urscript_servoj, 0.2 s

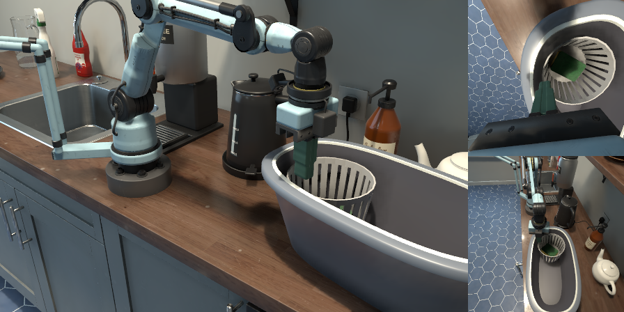R joints -44 28 96 0 90 9, 334 322 193, 0 0 -100, -57 82 0, 0. Camera 1012 140 572, -89 8 -45, 10 100 -1
servoj([-0.7669, 0.4803, 1.6693, 0.0011, 1.5703, 0.1654])
rq_move(255)

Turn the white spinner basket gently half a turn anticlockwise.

servoj([-0.7619, 0.4886, 1.7380, 0.0014, 1.5690, 0.1972])
rq_move(252)
